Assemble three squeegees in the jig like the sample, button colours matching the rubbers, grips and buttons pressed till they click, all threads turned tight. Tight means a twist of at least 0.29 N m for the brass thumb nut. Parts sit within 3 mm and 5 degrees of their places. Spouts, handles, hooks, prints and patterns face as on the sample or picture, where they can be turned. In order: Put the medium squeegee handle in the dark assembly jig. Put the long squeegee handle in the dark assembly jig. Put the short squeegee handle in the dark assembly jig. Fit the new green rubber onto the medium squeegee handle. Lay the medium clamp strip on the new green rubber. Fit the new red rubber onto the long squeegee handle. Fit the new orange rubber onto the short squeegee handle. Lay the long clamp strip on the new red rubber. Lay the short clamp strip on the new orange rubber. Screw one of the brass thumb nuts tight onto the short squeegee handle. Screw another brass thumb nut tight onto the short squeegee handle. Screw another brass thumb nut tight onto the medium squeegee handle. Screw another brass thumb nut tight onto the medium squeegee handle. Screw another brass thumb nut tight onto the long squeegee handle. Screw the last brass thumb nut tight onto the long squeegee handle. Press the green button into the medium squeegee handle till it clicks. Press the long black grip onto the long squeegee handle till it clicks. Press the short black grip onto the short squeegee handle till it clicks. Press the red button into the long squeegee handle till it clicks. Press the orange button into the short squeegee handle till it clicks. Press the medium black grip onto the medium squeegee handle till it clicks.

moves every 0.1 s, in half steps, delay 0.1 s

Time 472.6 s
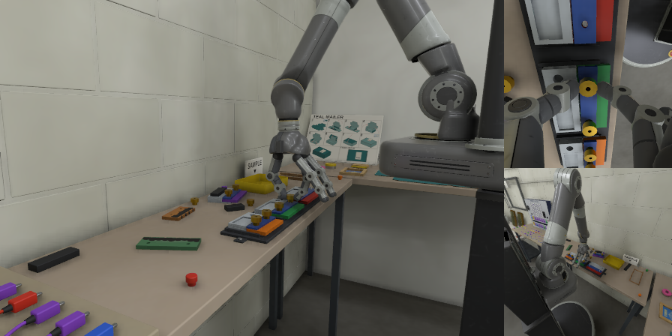C509 R531555487505600498585494448020t500477676i530611667m500521678r470611667e580403486

R502500499500550500500e501496486
R502500499501580502500
R503498501501602502500
R503500501500612500500
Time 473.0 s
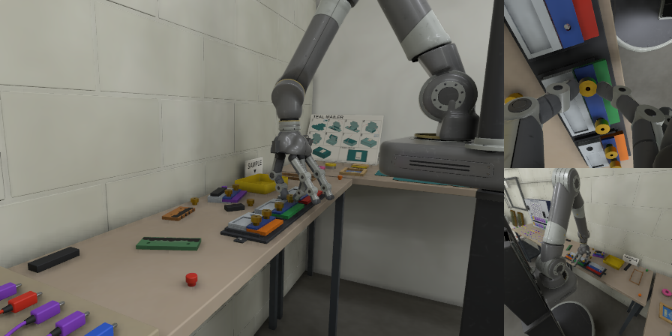C509 R531555487504600496561495421020t500477676i530611667m500520678r470611667e580402484

R503500501500614500500
R502500499500614500500
R502500499500612500500e499496466
R502500499500610500500
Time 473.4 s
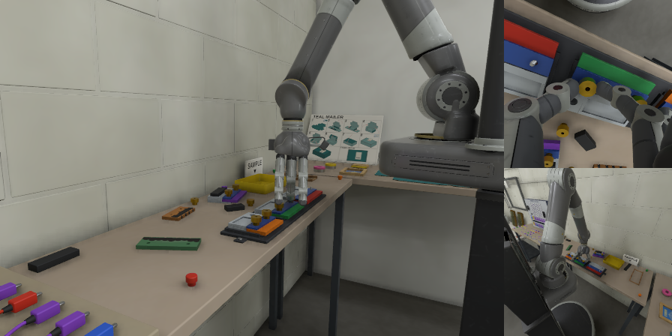C509 R531555487499600495479495402020t500477676i530611667m500520678r470611667e581401479

R502500499500610500500
R502500499500608500500
R502500499500608500500
R502500499502608499500
